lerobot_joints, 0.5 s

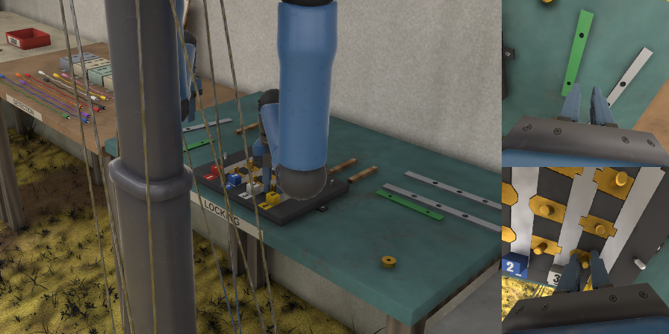R joints -54 -8 109 -1 -101 -156, 260 32 38, 1 0 -100, 50 -86 1, 21. L joints 46 -1 111 0 -110 -41, 321 462 90, 0 0 -100, -9 100 0, 21. Torso joints 787. Base. Camera -710 -920 769, 61 65 -44, 73 -68 0
{"right_j1.pos": -54.4, "right_j2.pos": -8.0, "right_j3.pos": 109.2, "right_j4.pos": -0.6, "right_j5.pos": -100.8, "right_j6.pos": -155.9, "right_grip.pos": 23, "left_j1.pos": 45.8, "left_j2.pos": -0.5, "left_j3.pos": 110.8, "left_j4.pos": 0.2, "left_j5.pos": -110.3, "left_j6.pos": -40.6, "left_grip.pos": 23, "t1.pos": 786.7, "forward.pos": 0.0, "left.pos": 0.0, "turn_left.pos": 0.0}

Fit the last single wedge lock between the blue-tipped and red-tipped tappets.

{"right_j1.pos": -52.6, "right_j2.pos": -7.3, "right_j3.pos": 114.7, "right_j4.pos": -0.6, "right_j5.pos": -107.2, "right_j6.pos": -156.0, "right_grip.pos": 23, "left_j1.pos": 40.1, "left_j2.pos": 0.4, "left_j3.pos": 107.6, "left_j4.pos": 0.1, "left_j5.pos": -108.1, "left_j6.pos": -34.9, "left_grip.pos": 30, "t1.pos": 786.7, "forward.pos": 0.0, "left.pos": -0.2, "turn_left.pos": 0.0}
